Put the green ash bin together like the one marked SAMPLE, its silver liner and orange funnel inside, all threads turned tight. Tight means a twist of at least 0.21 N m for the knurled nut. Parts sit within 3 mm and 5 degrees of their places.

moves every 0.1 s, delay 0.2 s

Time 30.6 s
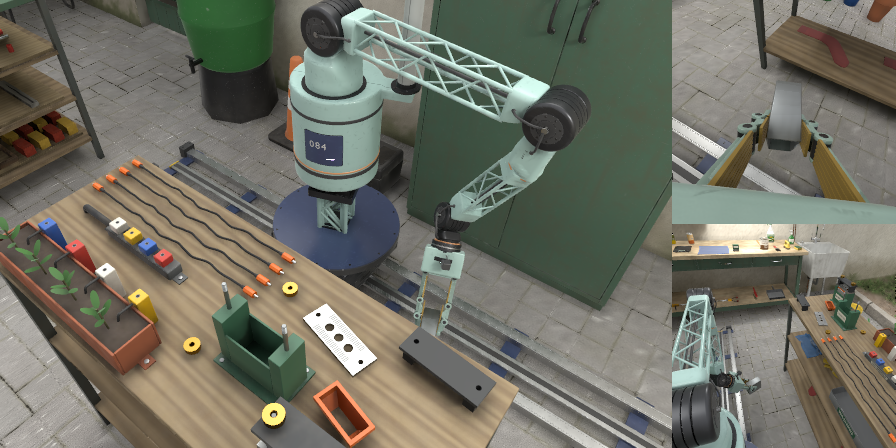C545 R577843483481577439405500530048e629671505

B518547500
B519553500
B521557500
B522560500
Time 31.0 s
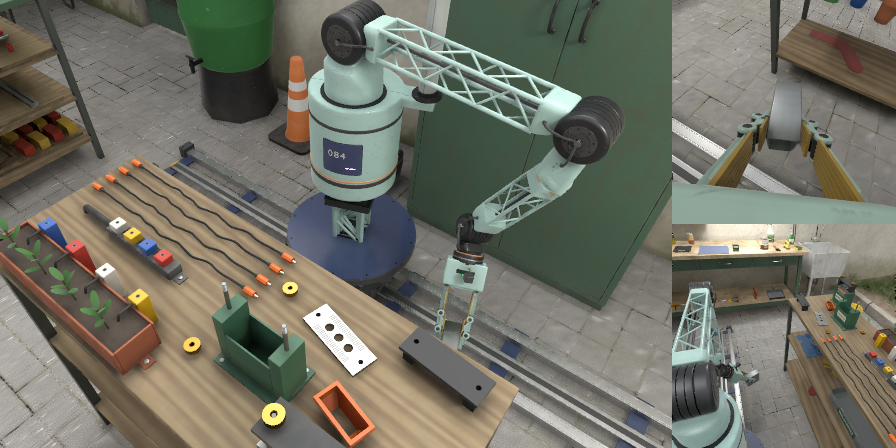C545 R595843468481577439405500530048e648671490

B523563500
B524564501
B524563500
B523562500
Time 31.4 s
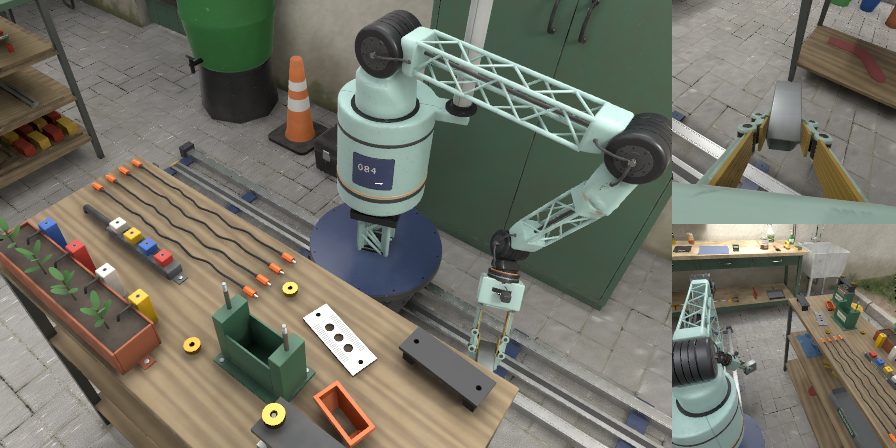C545 R615844452481577439405500530048e666670476

B522560500
B521557501
B520553500
B518547500
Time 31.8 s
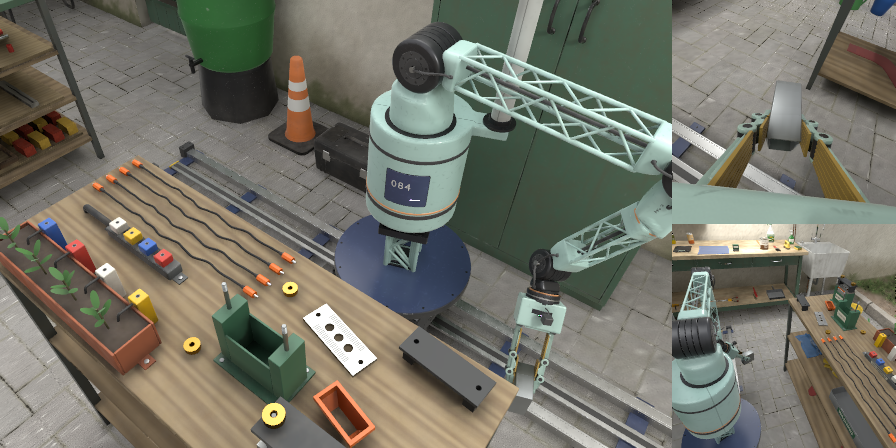C545 R638844434481577439405500530048e689670458

B515540500
B512533500
B509525500
R500499501499499499500 B506517500
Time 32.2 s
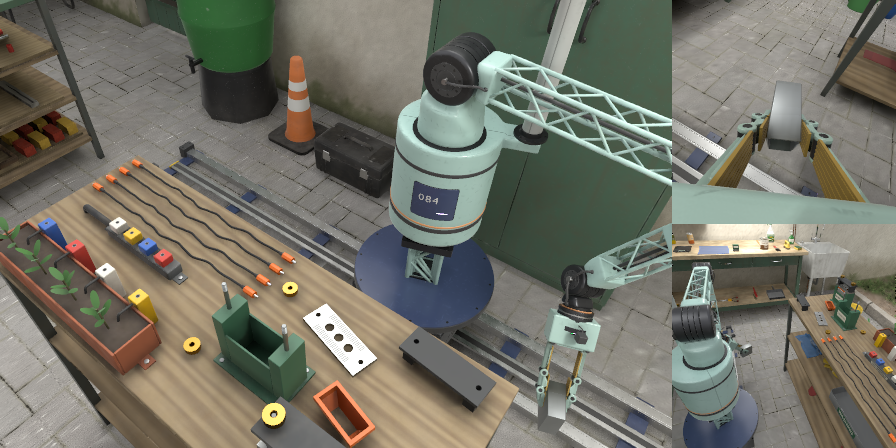C545 R655844421480577439405500530048e706670444

B503508500
hold
R500499500499500500500
hold
